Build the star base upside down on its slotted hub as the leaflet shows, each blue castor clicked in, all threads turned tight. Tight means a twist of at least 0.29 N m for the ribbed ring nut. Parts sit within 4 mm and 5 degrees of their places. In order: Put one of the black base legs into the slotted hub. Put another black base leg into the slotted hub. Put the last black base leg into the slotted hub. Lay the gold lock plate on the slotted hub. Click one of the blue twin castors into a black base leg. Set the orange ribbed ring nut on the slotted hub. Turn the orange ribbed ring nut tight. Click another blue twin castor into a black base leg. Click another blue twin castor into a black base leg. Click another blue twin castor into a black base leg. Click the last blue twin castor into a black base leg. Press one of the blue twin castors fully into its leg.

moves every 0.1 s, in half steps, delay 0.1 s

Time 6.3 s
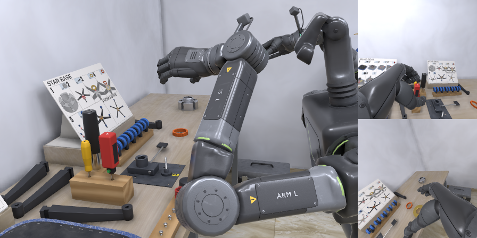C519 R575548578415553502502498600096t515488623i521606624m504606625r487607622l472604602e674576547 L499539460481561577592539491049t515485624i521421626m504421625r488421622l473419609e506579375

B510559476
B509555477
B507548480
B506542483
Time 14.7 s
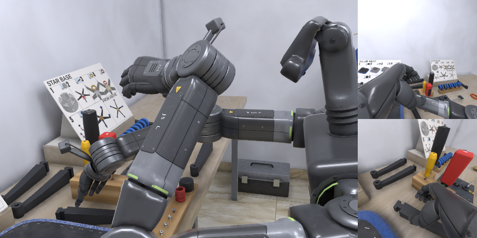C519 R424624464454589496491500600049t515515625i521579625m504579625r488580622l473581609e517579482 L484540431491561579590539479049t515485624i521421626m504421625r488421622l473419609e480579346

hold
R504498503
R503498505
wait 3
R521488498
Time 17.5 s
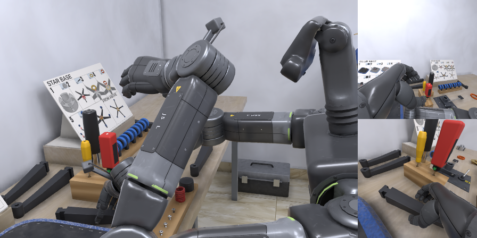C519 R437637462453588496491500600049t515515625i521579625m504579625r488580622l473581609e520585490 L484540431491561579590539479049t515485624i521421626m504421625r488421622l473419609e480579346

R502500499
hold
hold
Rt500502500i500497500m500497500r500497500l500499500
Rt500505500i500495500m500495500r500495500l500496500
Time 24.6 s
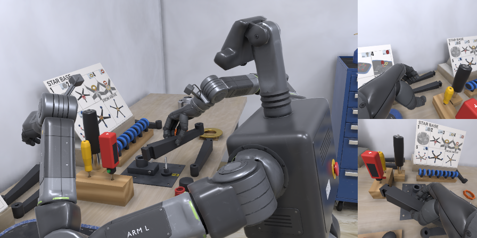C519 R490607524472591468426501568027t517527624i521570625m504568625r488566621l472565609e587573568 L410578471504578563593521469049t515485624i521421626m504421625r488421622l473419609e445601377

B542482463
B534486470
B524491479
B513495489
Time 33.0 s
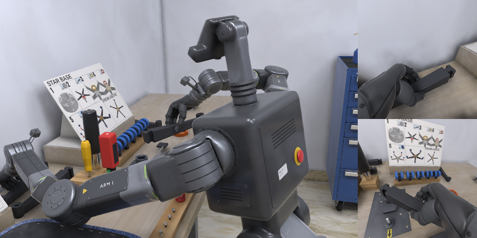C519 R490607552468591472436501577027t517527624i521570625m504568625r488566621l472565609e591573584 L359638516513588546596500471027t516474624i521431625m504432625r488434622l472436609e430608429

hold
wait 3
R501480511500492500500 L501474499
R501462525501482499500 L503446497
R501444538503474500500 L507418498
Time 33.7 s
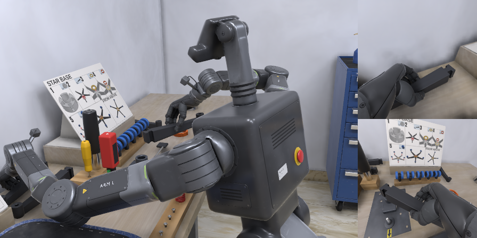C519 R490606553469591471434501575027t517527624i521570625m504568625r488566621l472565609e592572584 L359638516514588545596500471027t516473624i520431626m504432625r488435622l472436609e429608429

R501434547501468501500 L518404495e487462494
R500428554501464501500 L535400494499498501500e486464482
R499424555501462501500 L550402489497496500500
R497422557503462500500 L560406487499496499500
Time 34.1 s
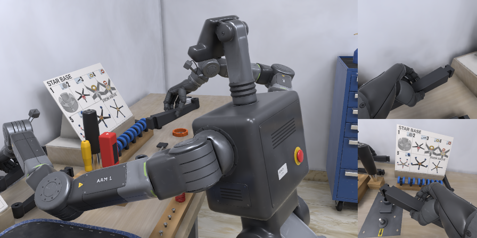C519 R490593563476591466419501559027t517527624i521570625m504568625r488566621l472565609e596571582 L363619515513588545596501472027t517473624i520431626m504432625r488435622l472436609e427601426

R497420557503460500500 L564404485500496500500
R497422557503460500500 L567406485500496500500
R499424555503460500500 L569408487499494499500
R499422555503462500500e437468505 L569406487499494499500
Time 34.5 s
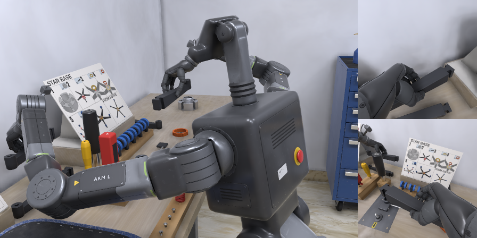C519 R490578575487591462406500534027t517527624i521570625m504568625r488566621l472565609e590568583 L376601513511589545597501476027t517473624i520430626m504432625r488435622l472436609e425597422

R497424554501462501500e429462501 L569406487499496499500
R497430548501466501500e429462498 L567408485499496499500
R498438541501470501500 L566406487499496499500
R499448534503476500500 L567406485499494499500
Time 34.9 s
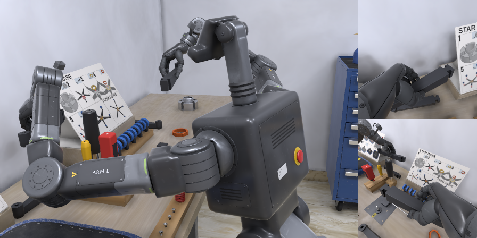C519 R490563587497592460400500507027t517527624i521570625m504568625r488566621l472565609e577561584 L390582510509589545598500480027t517473624i520430626m504432625r488435622l472436609e424589423

R499458528503480500500 L569406487500494500500e498440520
R501468520503484500500 L573410493500494500500e501424511
R502476513501490501500 L578418500497492500500e506408505
R502486504501496501500 L586440518496488499500e514404515
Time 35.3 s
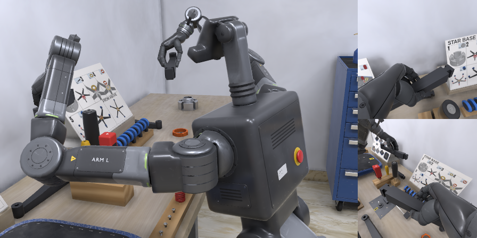C519 R490554593503592461400500491027t517527624i521570625m504568625r488566621l472565609e565555582 L404564508507589545599500484027t517473624i520430626m504432625r488435622l472436609e424576426

L593464538496484499500e520410529
R501498499 L595484553496482499500e527418548
L588496563496480499500e533420556
L568508577497480500500e541426562
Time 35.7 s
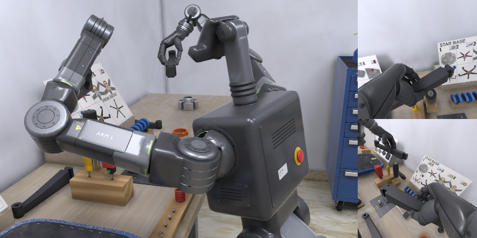C519 R490553594503592462401499489027t517527624i521570625m504568625r488566621l472565609e563553581 L423555514502591542600500496027t517473624i520430626m504432625r488435622l472436609e428557431

L544516588497484500500e547434570
L523524597497488500500e552446577
L509526600499490499500e549472580
L501530598499490499500
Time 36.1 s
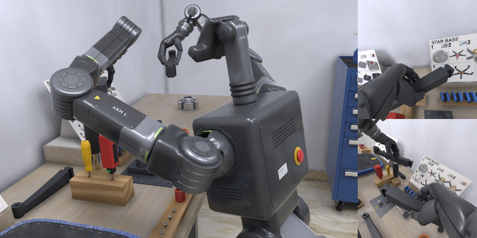C519 R490553595503592462401499489027t517527624i521570625m504568625r488566621l472565609e563553581 L433559533497592539600500508027t517473624i520430626m504432625r488435622l472436609e438543445

L501528595500490500500
L502526585500492500500
R501494496500498500500 L502522575500494500500
L502516561500496500500
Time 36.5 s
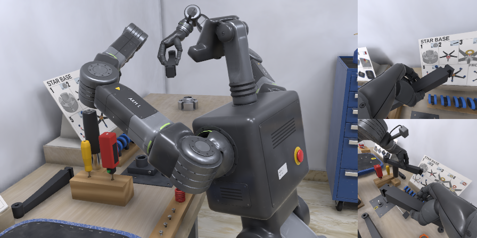C519 R490553595503592462401499489027t517527624i521570625m504568625r488566621l472565609e563553581 L434566554495593538599499515027t517473624i520430626m504432625r488435622l472436609e449544464

L500514551501496501500
L499512537501496501500
L500506524
L500502508
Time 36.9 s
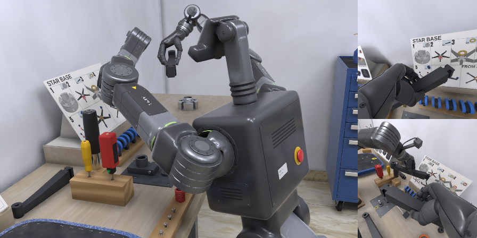C519 R490553595504592462401499488027t517527624i521570625m504568625r488566621l472565609e563553581 L434570566493593537598500519027t517473624i520430626m504432625r488435622l472436609e459547476

hold
hold
L501496496
hold
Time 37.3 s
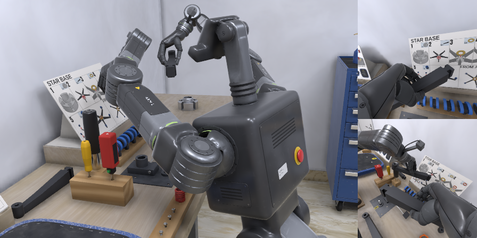C519 R490553595504592462401499488027t517527624i521570625m504568625r488566621l472565609e563553581 L434570567493593537598500519027t517473624i520430626m504432625r488435622l472436609e461548477

hold
R503496494
hold
L501496493
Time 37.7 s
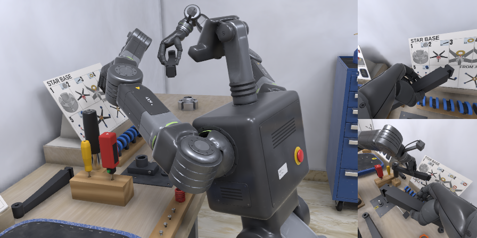C519 R490553594504592462401499489027t517527624i521570625m504568625r488566621l472565609e563553581 L434570568493593537598500519027t517473624i520430626m504432625r488435622l472436609e461548477

hold
hold
hold
B500499500
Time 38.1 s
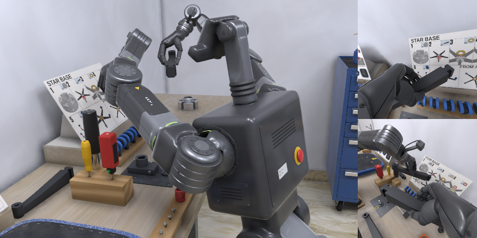C519 R490553594504592462401499489027t517527624i521570625m504568625r488566621l472565609e563553581 L434571567493593537598500519027t517473624i520430626m504432625r488435622l472436609e460548477

B500497501
B499493502
B498488503
B498484503
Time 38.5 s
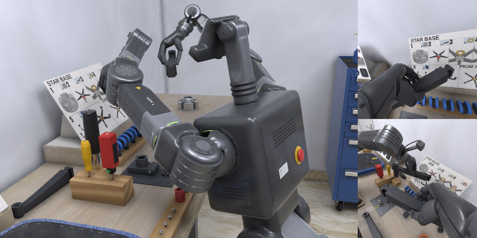C519 R490553595504592462401499488027t517527624i521570625m504568625r488566621l472565609e563553582 L435571568493593537598499519027t517473624i520430626m504432625r488435622l472436609e461548478

B498481504
B498477505
B497473506
B497471507
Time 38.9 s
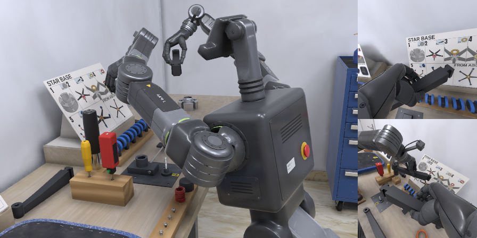C519 R495553601504592462401499487027t517527624i521570625m504568625r488566621l472565609e568553588 L440570573493593537598500521027t517473624i520430626m504432625r488435622l472436609e467548483

B496467508
B496463509
B495460509
B495457510
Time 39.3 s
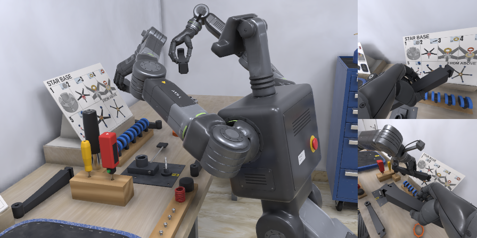C519 R502553610505592462401499484027t517527624i521570625m504568625r488566621l472565609e574553599 L448570581492593537597500523027t517473624i520430626m504432625r488435622l472436609e476548491

B495454510
B495452511
B495448512
B494447512
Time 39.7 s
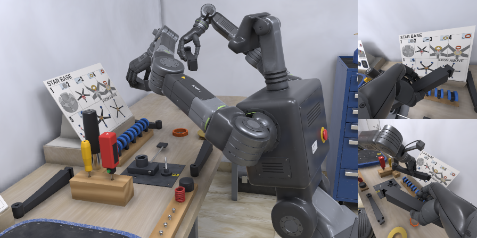C519 R511553624507592462402499481027t517527624i521570625m504568625r488566621l472565609e584553614 L458571593490593537597500526027t517473624i520430626m504432625r488435622l472436609e489548503

B494445512
B494443513
B494441514
B494439514
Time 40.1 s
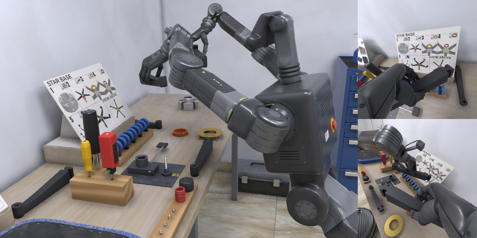C519 R521553640508592462403499477027t517527624i521570625m504568625r488566621l472565609e594553633 L469570607489593536595500530027t517473624i520430626m504432625r488435622l472436609e503548518

B493438514
B493437515
B493437515
B494436515
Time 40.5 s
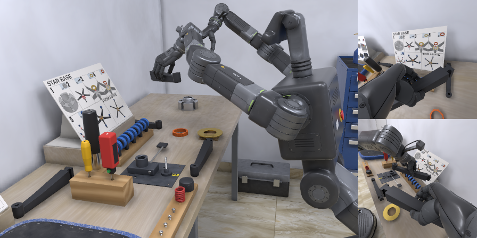C519 R532553659510592463404499473027t517527624i521570625m504568625r488566621l472565609e605553654 L482570623487593536594500534027t517473624i520430626m504432625r488435622l472436609e519548536

B494436515
B493436515
B493436514
B493435514
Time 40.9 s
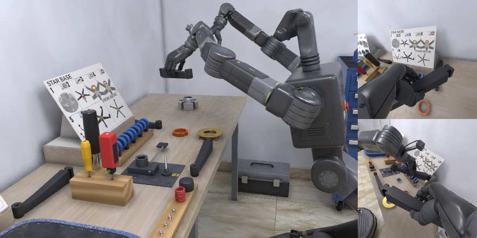C519 R542553678512592463405499468027t517527624i521570625m504568625r488566621l472565609e615553677 L493571640486593535592500538027t517473624i520430626m504432625r488435622l472436609e535548555

B493436515
B493437515
B494438514
B494439514
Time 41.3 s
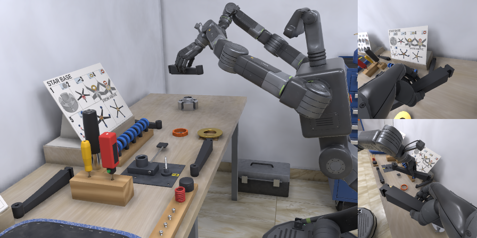C519 R551553698513592464407499464027t517527624i521570625m504568625r488566621l472565609e624553700 L504570658484593535591500542027t517473624i520430626m504432625r488435622l472436609e549548574

B494442514
B494444513
B494445513
B494448512
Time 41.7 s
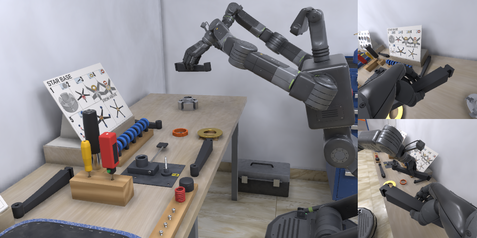C519 R558553716515592464408499460027t517527624i521570625m504568625r488566621l472565609e631553722 L513571674483593534589500546027t517473624i520430626m504432625r488435622l472436609e562548593

B495449511
B495452511
B495456510
B495458510
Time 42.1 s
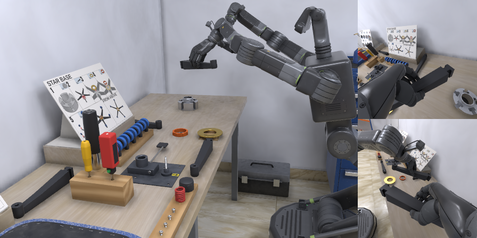C519 R564553732516592465410499457027t517527624i521570625m504568625r488566621l472565609e637553740 L520571689482593533587500549027t517473624i520430626m504432625r488435622l472436609e572548609

B496461509
L503496496 B496465508
B496468507
B497471507
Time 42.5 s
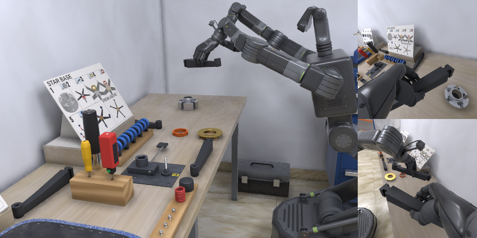C519 R568553744517592465411499455027t517527624i521570625m504568625r488566621l472565609e641553755 L525571700481593533586500551027t517473624i520430626m504432625r488435622l472436609e580548622

B498475506
B498479505
B498482504
B498486503
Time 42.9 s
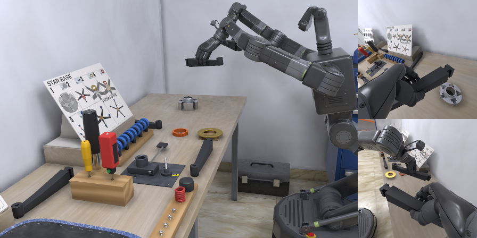C519 R570553752517592466412499453027t517527624i521570625m504568625r488566621l472565609e643553765 L528571707480593532585500553027t517473624i520430626m504432625r488435622l472436609e585548631

B498490502
B499494501
hold
hold
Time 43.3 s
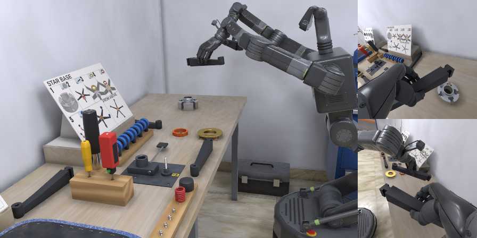C519 R572553755517592466412499453027t517527624i521570625m504568625r488566621l472565609e644553769 L530570710480593532585500553027t517473624i520430626m504432625r488435622l472436609e587548635

hold
hold
hold
R504496498 L504518496
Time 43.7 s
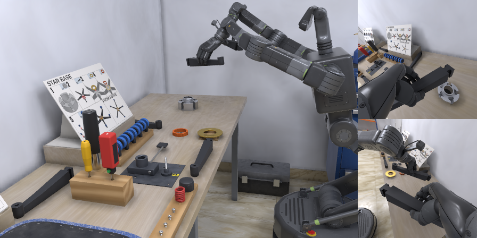C519 R571553755518592466412499453027t517527624i521570625m504568625r488566621l472565609e644553769 L529571710480593532585500553027t517473624i520430626m504432625r488435622l472436609e587548635

L504542494500502500500
L500566491
L502580490500502500500
L504590491500504500500e473544478
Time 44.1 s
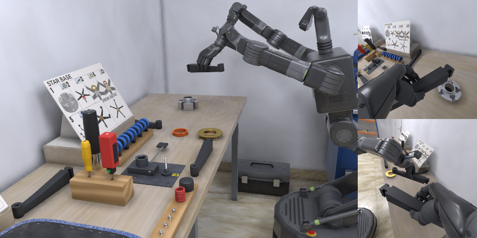C519 R571553755518592466412499453027t517527624i521570625m504568625r488566621l472565609e644553769 L530581709480593532585500553027t517473624i520430626m504432625r488435622l472436609e583552632

L504596491e478544478
L504598491502504499500
L504592491
L504586491500502500500
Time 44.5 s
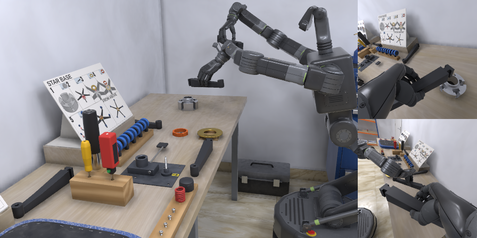C519 R571553755517592466412499453027t517527624i521570625m504568625r488566621l472565609e644553769 L530602708481592533586499550027t517473624i520430626m504432625r488435622l472436609e578562627

L504570494501502502500
L503558492500502500500
L503546492500502500500e496522497
L502534495e499514503
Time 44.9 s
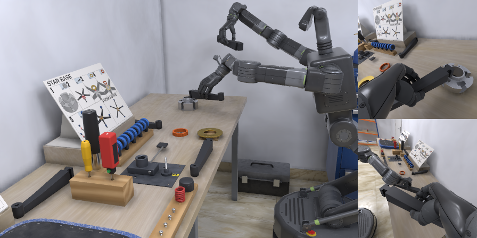C519 R571553755518592466412499453027t517527624i521570625m504568625r488566621l472565609e644553769 L530618707482592533587499549027t517473624i520430626m504432625r488435622l472436609e575571625

L503524496
hold
L503500496
hold
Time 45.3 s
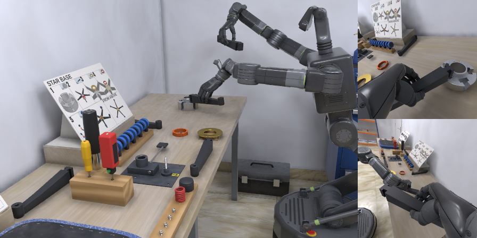C519 R571553755518592466412499453027t517527624i521570625m504568625r488566621l472565609e644553769 L530623707482592533587500549027t517473624i520430626m504432625r488435622l472436609e575574624

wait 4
L501494497
hold
L501494497
hold
hold
L504504498502502504500
L504510500503504505500
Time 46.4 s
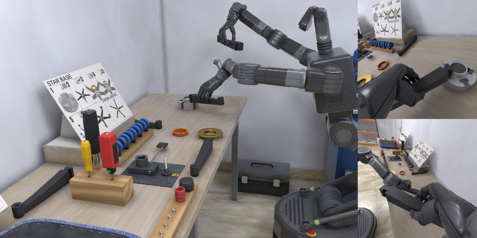C519 R571553755518592466412499453027t517527624i521570625m504568625r488566621l472565609e644553769 L530623706482592533587500549027t517473624i520430626m504432625r488435622l472436609e575574624

L504512500503504505500
L501506497
L501504497
L501502497
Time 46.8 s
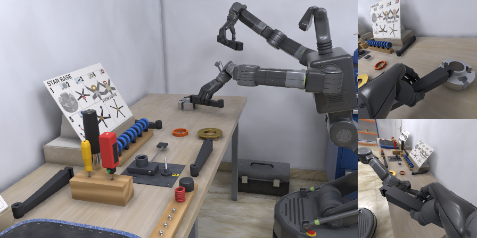C519 R571553755518592466412499453027t517527624i521570625m504568625r488566621l472565609e644553769 L530625707480591535588502547027t517473624i520430626m504432625r488435622l472436609e574575623

hold
L501500497
hold
L500498500
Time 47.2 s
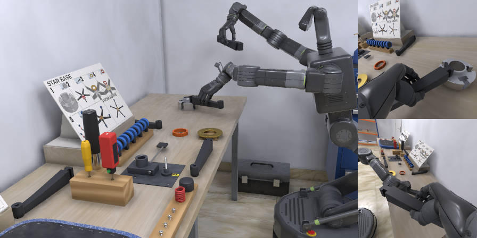C519 R571553755518592466412499453027t517527624i521570625m504568625r488566621l472565609e644553769 L530626707480591535588502547027t517473624i520430626m504432625r488435622l472436609e574576623

hold
L500498500
L502500499
L503504496503500501500
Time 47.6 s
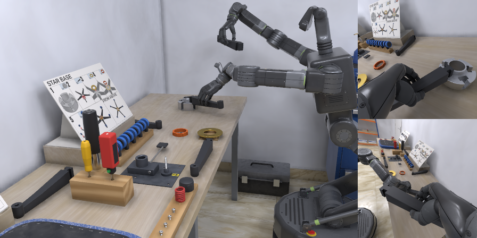C519 R571553755517592466412499453027t517527624i521570625m504568625r488566621l472565609e644553769 L530627707480591535588502547027t517473624i520430626m504432625r488435622l472436609e574576624

L503504496
L503506496
L503504496501500502500
L503506496504500503500
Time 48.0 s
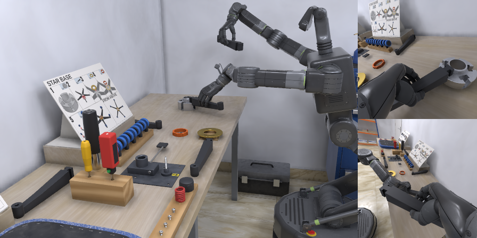C519 R571553755518592466412499453027t517527624i521570625m504568625r488566621l472565609e644553769 L530629707479591536588501547027t517473624i520430626m504432625r488435622l472436609e574578623

hold
hold
hold
hold
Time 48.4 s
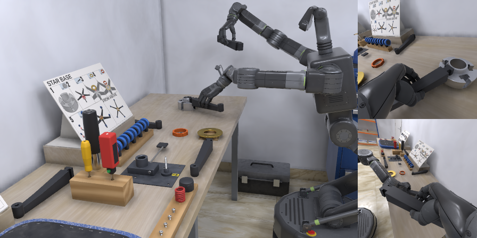C519 R571553755518592466412499453027t517527624i521570625m504568625r488566621l472565609e644553769 L530630707478590537588502547027t517473624i520430626m504432625r488435622l472436609e574579623

hold
L503502496498500501500
L503506496
L502512499
L500510500
L502510499
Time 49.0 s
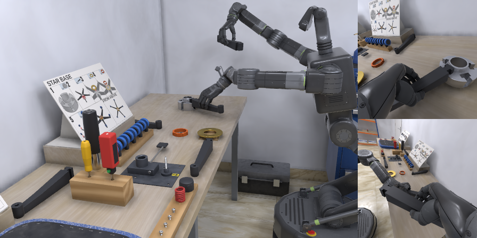C519 R571553755518592466412499453027t517527624i521570625m504568625r488566621l472565609e644553769 L530632707478591536588502547027t517473624i520430626m504432625r488435622l472436609e574580623

L503510496
L503512496501500502500e502504504
L501512497e502504504
L504510498501502502500e502508504
